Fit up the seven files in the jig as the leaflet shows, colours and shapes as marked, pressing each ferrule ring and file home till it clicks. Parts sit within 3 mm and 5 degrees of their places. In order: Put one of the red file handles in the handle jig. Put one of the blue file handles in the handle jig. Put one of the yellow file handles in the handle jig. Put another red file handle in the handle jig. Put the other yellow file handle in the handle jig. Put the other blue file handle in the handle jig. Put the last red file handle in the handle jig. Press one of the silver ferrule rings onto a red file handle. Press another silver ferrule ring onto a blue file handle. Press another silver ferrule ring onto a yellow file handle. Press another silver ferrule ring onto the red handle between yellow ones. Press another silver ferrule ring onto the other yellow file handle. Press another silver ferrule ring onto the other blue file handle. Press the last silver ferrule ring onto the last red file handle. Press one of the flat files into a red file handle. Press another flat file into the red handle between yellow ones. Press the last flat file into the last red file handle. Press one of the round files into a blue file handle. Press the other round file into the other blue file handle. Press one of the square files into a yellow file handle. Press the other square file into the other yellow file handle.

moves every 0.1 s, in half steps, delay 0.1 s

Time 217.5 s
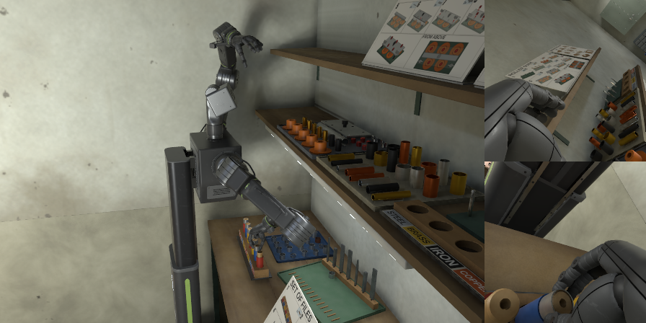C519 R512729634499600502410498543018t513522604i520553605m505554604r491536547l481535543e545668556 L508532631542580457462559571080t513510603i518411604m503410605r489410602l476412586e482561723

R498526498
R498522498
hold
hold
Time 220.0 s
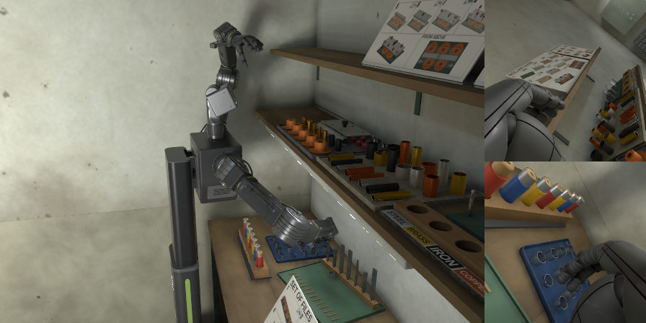C519 R566725618509596525443485580045t512510604i520568605m506568605r491534555l482533550e536655538 L508532631542580457462559571080t513510603i518411604m503410605r489410602l476412586e482561723

R610562470490530486500
R586574480494530486500
R560576490498528490500
R530556498500520492500
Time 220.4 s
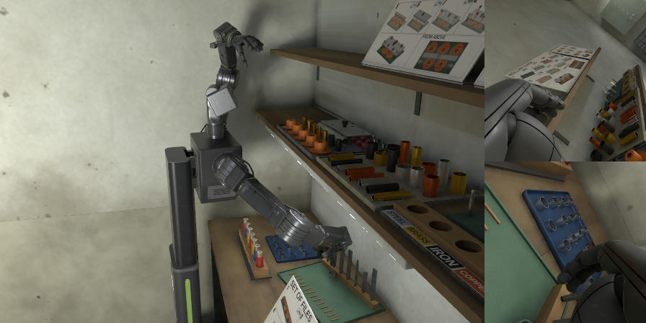C519 R583734613518597519454491589045t512510604i520568605m506568605r491534556l482533550e540659543 L508532631542580457462559571080t513510603i518411604m503410605r489410602l476412586e482561723

hold
hold
R496502504
hold
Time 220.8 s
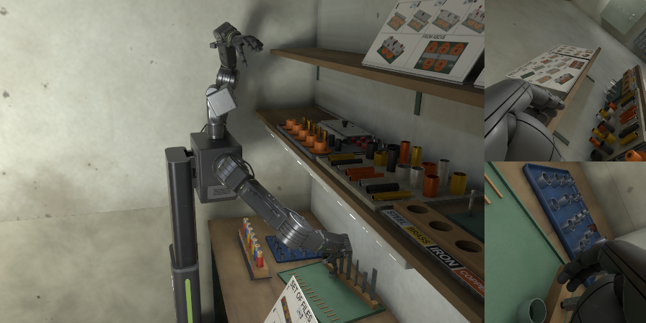C519 R588741613523596517462493592045t512510604i520568605m506568605r491534556l482533550e539663545 L508532631542580457462559571080t513510603i518411604m503410605r489410602l476412586e482561723

hold
hold
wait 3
R500516504t500506500i500495500m500495500
R502534504
